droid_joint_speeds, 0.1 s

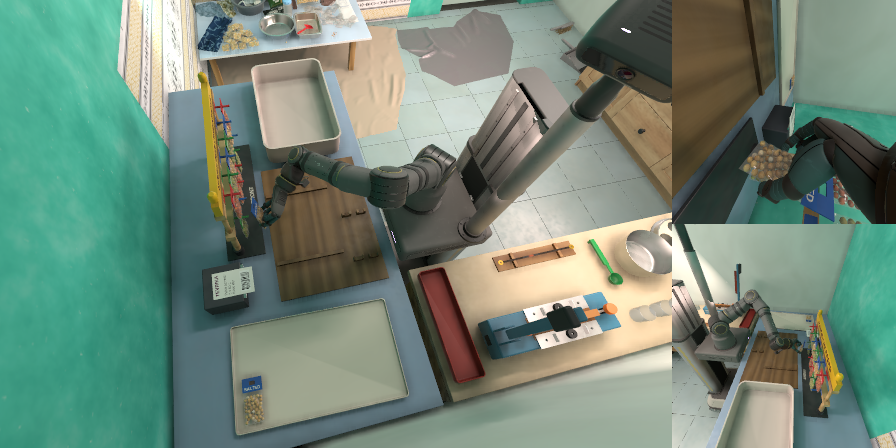R joints -38 57 -68 110 -55 -83 4, 575 -13 92, 74 -5 -67, 16 98 10, 31, tips 13 8 105, 12 67 106, 5 36 59. Torso joints 463. Base. Camera 489 485 1001, -13 -42 -90, -97 23 3

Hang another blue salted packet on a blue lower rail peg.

[0.34, 0.16, 0.05, -0.30, -0.07, -0.25, -0.33, 0.79, 0.000, 0.000, 0.000, 0.000, 0.000, 0.000, 0.000, 0.000, 0.000, 0.000, 0.000, 0.000, 0.00]
